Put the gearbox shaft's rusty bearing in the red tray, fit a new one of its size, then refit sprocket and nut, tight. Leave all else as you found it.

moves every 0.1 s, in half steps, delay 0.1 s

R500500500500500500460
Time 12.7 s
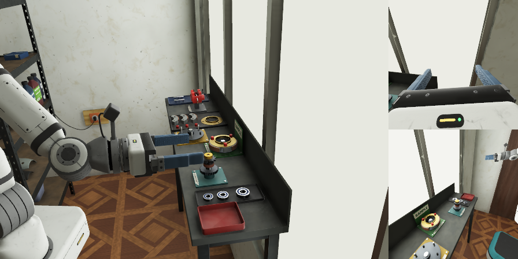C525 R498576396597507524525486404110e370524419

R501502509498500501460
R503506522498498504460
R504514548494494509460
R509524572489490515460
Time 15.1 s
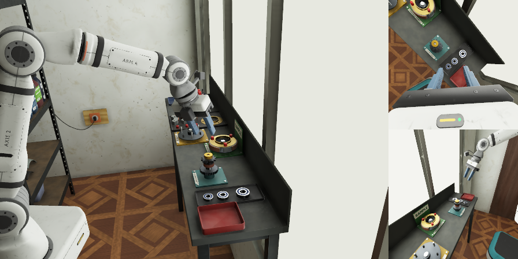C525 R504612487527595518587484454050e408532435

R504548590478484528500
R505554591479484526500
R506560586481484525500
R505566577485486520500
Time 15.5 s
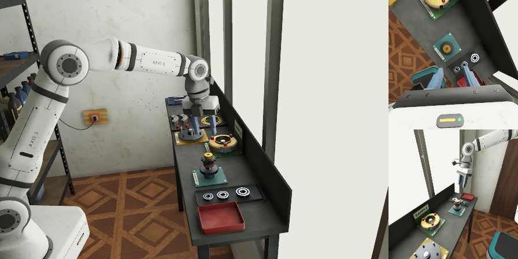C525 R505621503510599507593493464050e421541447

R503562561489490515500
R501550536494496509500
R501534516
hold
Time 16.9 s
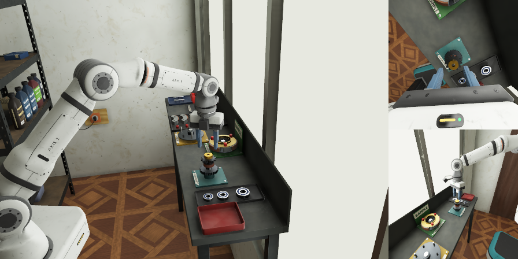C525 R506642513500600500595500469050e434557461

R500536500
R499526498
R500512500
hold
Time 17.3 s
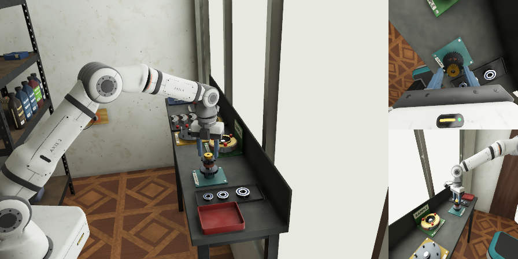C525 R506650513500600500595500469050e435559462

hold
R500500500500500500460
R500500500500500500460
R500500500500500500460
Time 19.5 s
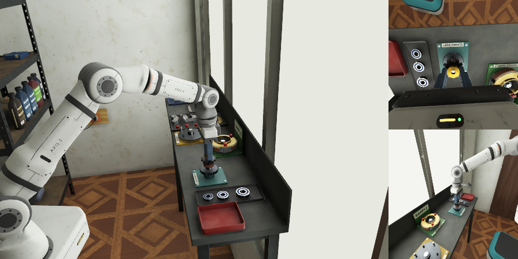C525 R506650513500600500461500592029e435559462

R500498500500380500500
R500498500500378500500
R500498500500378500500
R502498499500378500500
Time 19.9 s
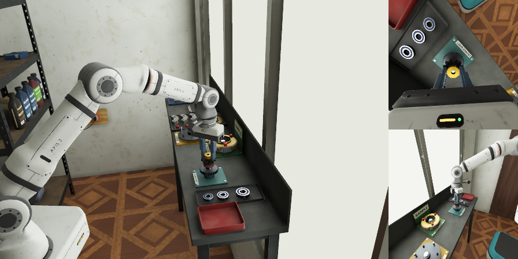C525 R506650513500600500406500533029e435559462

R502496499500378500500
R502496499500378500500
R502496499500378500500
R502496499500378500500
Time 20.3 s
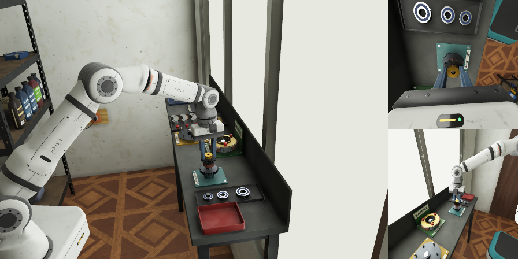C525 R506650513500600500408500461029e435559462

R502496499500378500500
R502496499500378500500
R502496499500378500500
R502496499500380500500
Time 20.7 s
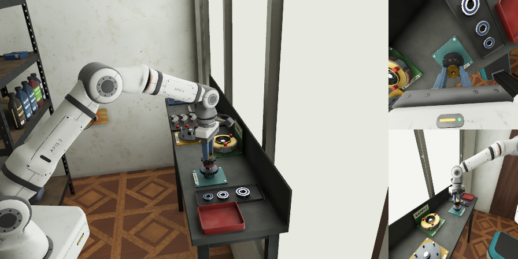C525 R506650513500600500477500403029e435559462

R502496499500386500500
R502496499500424500500
hold
hold
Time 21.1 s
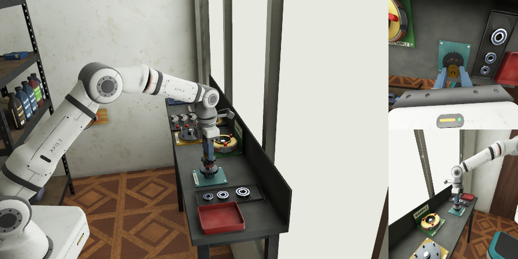C525 R506650513500600500540500408029e435559462

hold
R502496499500500500512
R502496499500510500500
R502496499500548500500
R502498499500592500500
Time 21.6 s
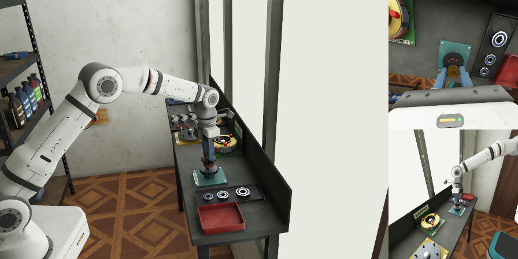C525 R506649513500600500530500405040e435559462

R500500500500616500500
R498502501500622500500
R498500501500622500500
R498500501500622500500
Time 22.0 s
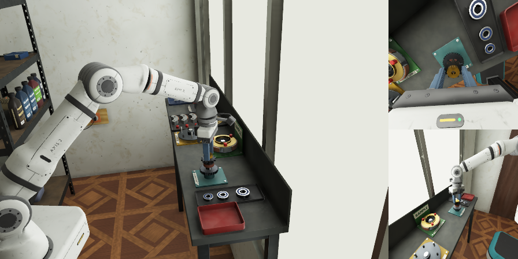C525 R506650513500600500451500413041e435559462

R500500500500620500500
R499500498500620500500
R499500498500622500500
R500498500500622500500
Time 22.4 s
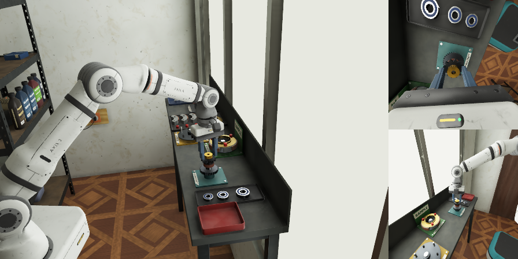C525 R506650513500600500403501478041e435559462

R500500500500622500500
R500500500500622500500
R500500500501622502500
R500498500501620502500
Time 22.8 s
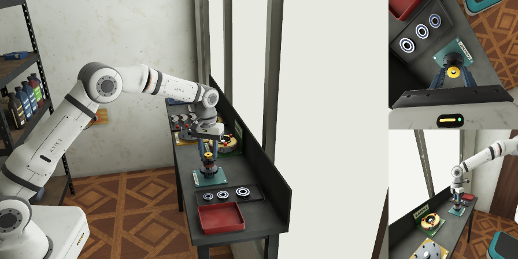C525 R506650513501600500413501549041e435559462

R500500500500620500500
R500500500500622500500
R498500501500622500500
R500500500500622500500
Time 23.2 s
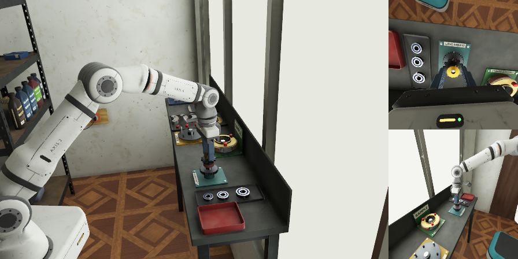C525 R506650513500600500478500597041e435559462

R500500500500622500500
R500500500500622500500
R499498498500620500500
R499498498500620500500
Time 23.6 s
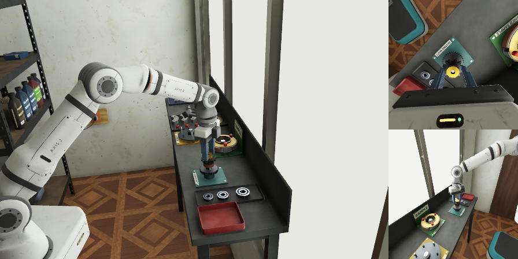C525 R506650513500600500565500576041e435559463

R500500500500622500500
R500500500500622500500
R500500500500622500500
R500498500502622499500
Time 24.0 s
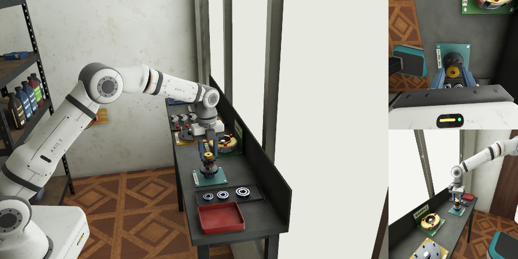C525 R506650513500600500599500512041e435560463

R500500500502622499500
R500500500500614500460
R500500500500574500500
hold
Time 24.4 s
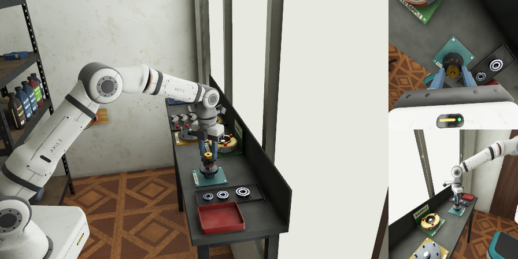C525 R506650513500600500576500435036e435559462

hold
R501498497500490500500
R501498497500452500500
R501498497500410500500
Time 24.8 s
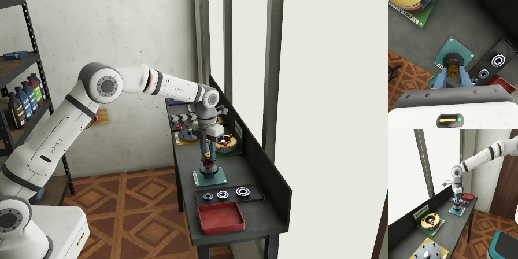C525 R506650514500600500582500442030e435559462

R501498497500384500500
R501498497500378500500
R501496497500376500500
R501496497499376498500
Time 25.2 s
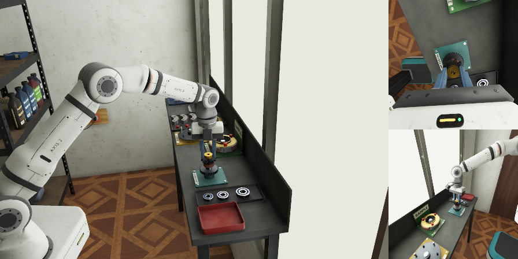C525 R506650514500600500598500519030e435559462

R502496499499376498500
R502496499500376500500
R502496499500376500500
R502496499500376500500
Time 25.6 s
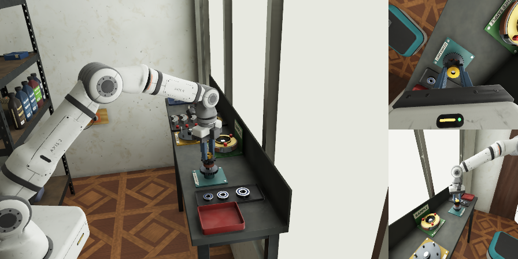C525 R506650513500600500552500586030e435559462

R502496499500376500500
R502496499500378500500
R502496499500378500500
R502496499502376499500
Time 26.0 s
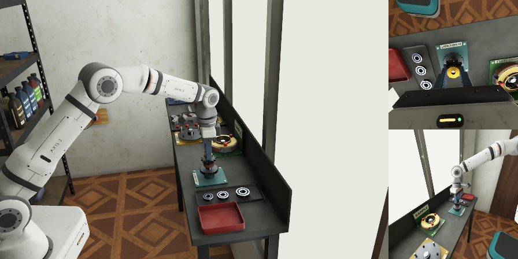C525 R506650513499600500472500596030e435559462

R503496501502376499500
R503496501502376499500
R503494501500378500500
R503494501500378500500
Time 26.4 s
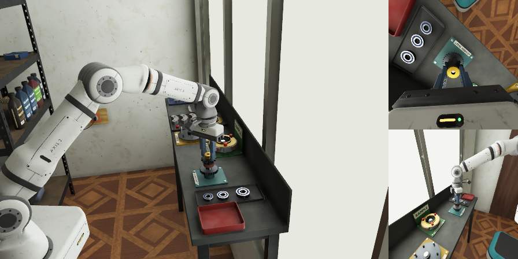C525 R506650513500600500410500543030e435559462

R503494501502378499500
R501494502502376499500
R501494502502376499500
R500494500500378500500
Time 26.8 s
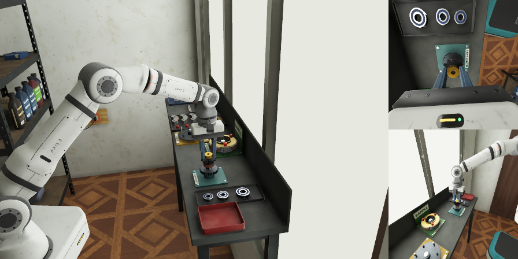C525 R506650513500600500404500471030e435559462

R500494500500378500500
R500494500500378500500
R500494500500378500500
R500494500500378500500
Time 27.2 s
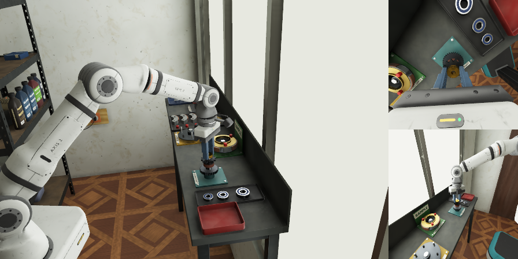C525 R506649513500600500467500406029e435559462

R500494500500378500500
R500494500500386500500
R500494500500426500500
R500494500500468500500
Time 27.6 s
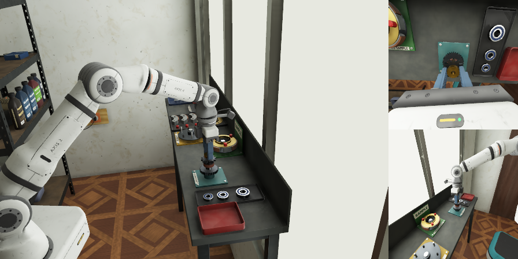C525 R506649513500600500538500408029e435559462

hold
hold
R500494500500502500511
R500494500500510500500
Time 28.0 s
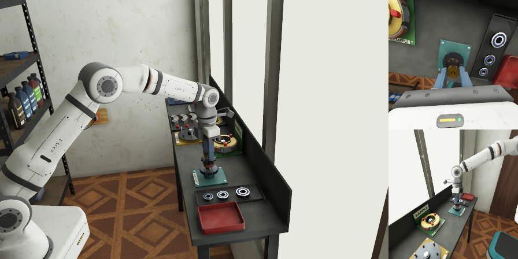C525 R506649513500600500541500409029e435559462

R500494500500548500500
R499500498500590500500
R499504498500616500500
R499502498500620500500
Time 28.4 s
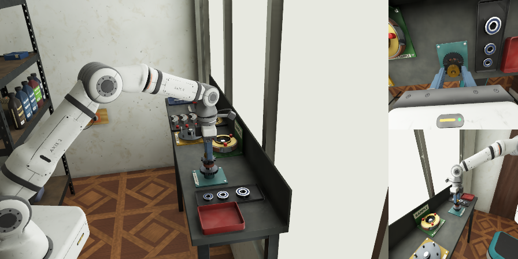C525 R506649513500600500491500400040e435559462

R499500498500620500500
R500500500500622500500
R500500500500622500500
R500500500500622500500
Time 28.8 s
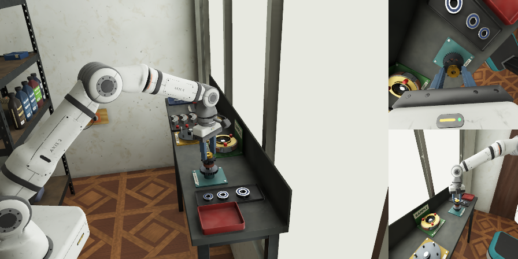C525 R506649513500600500427500432040e435559462

R498500501500622500500
R500500500500622500500
R500500500500620500500
R499500498500620500500
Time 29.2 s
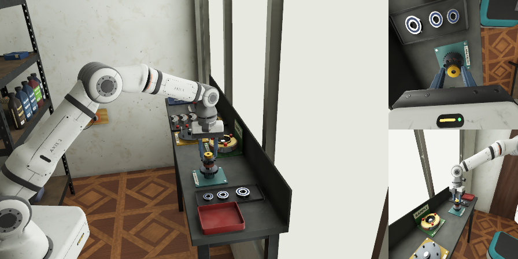C525 R506649513500600500402500519040e435559462

R499500498500622500500
R500500500500622500500
R500500500500622500500
R500500500500622500500
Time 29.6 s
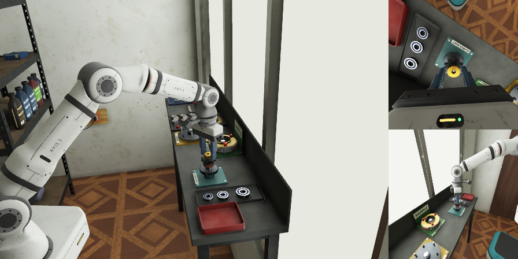C525 R506649513500600500440500580040e435559462

R498500501500622500500
R500500500500620500500
R500500500500620500500
R500500500502622499500
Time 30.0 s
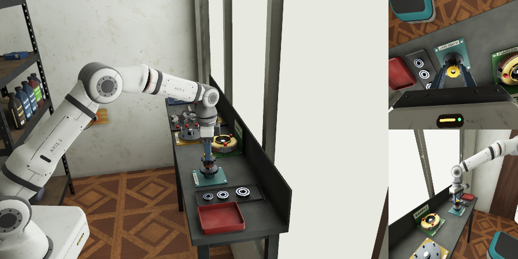C525 R506649513500600500519500598040e435559462

R500500500502622499500
R500500500500622500500
R500500500500622500500
R500500500500622500500
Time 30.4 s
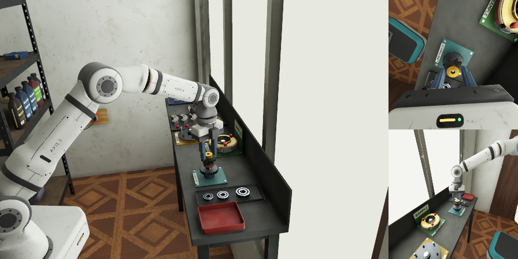C525 R506649513500600500586500552040e435559462

R497498499500620500500
R499498498500620500500
R500500500500622500500
R500500500500614500460
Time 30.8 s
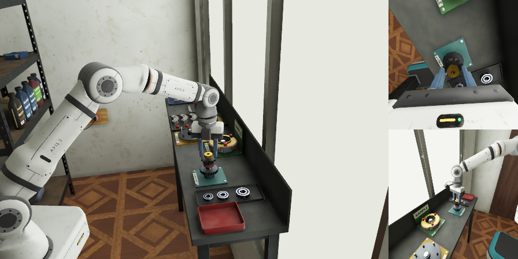C525 R506649513500600500596500471040e435559462

R500500500500574500500
hold
hold
R502498499500492500500
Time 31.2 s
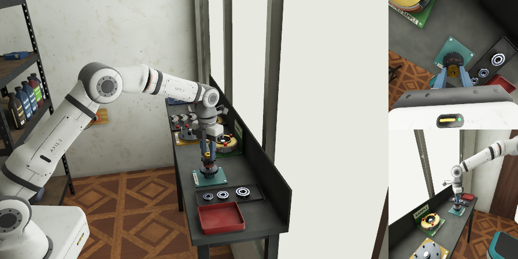C525 R506649513500600500575500434030e435559462

R502498499500454500500
R502498499502410499500
R502498499502382499500
R502498499500376500500
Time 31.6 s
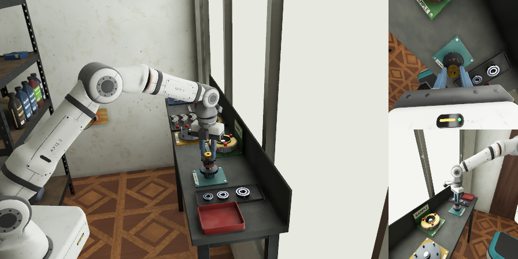C525 R506649513500600500594500467030e435559462

R502498499500376500500
R502498499500376500500
R502498499500378500500
R502498499500378500500
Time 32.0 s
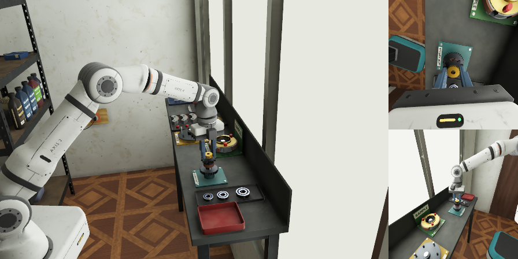C525 R506649513500600500588500548030e435559462

R502496499500376500500
R502496499500376500500
R502496499500376500500
R502496499500376500500
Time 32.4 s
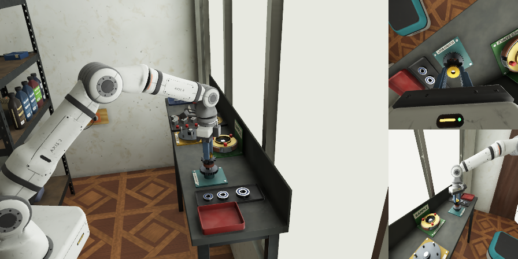C525 R506649513500600500523500597030e435559462

R502496499500376500500
R502496499502376499500
R502496499502376499500
R502496499500376500500
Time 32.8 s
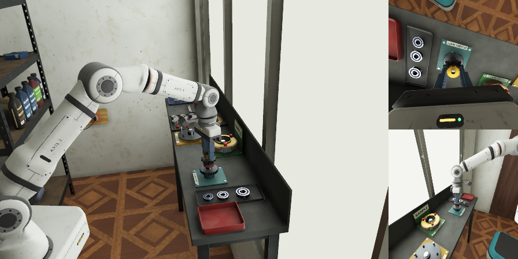C525 R506649513500600500435500576030e435559462

R502496499500378500500
R502496499500378500500
R502496499500376500500
R502496499500376500500
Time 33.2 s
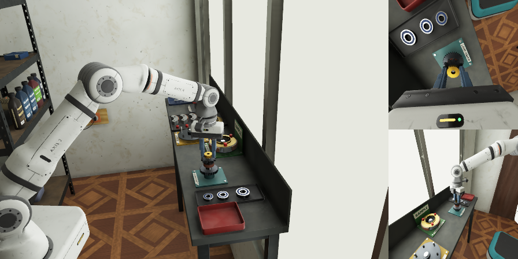C525 R506649513500600500400500503030e435559462

R502496499500376500500
R502494499500376500500
R502494499500376500500
R502494499500376500500
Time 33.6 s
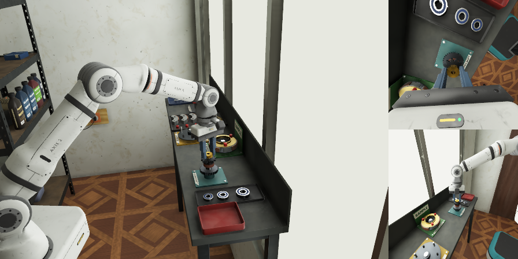C525 R506649513500600500431500428030e435559462

R502494499500376500500
R502494499500376500500
R502494499500378500500
R502494499500384500500
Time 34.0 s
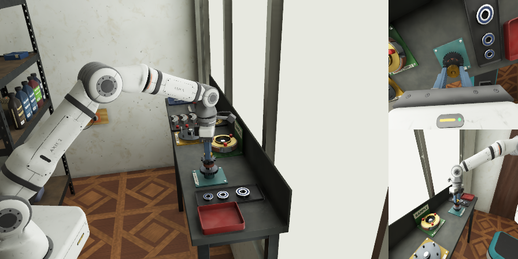C525 R506649513500600500507500400030e435559462

R502494499500422500500
hold
hold
hold
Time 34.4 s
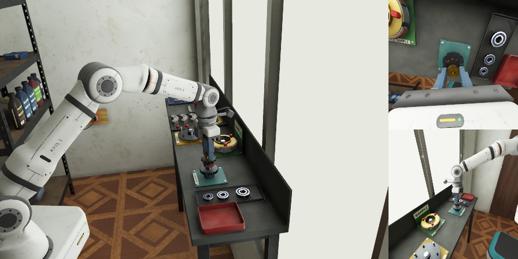C525 R506649513500600500540500408030e435559462

R502494499500498500511
R502494499500506500500
R502494499500546500500
R500496500500590500500
R498500501500616500500
R498502501499620498500
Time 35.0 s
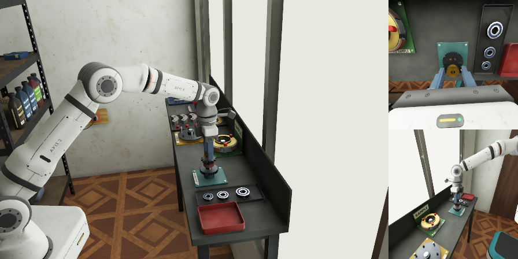C525 R506648513500600500512500401041e435559462

R500500500499622498500
R500500500500622500500
R500500500500622500500
R499500498500620500500
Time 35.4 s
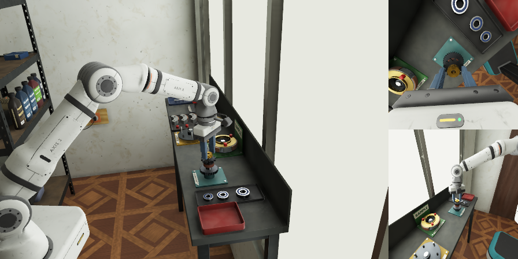C525 R506649513500600500427500432041e435559462

R500500500500620500500
R500500500500622500500
R500500500500622500500
R500500500500622500500
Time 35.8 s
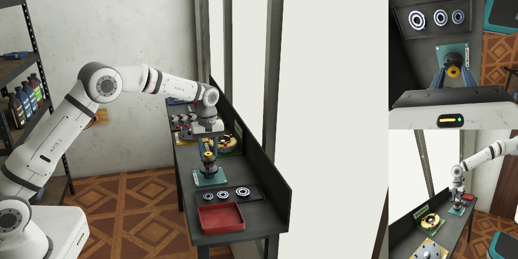C525 R506649513500600500400500498041e435559462

R500500500500622500500
R500500500500622500500
R500500500500620500500
R498500501500620500500
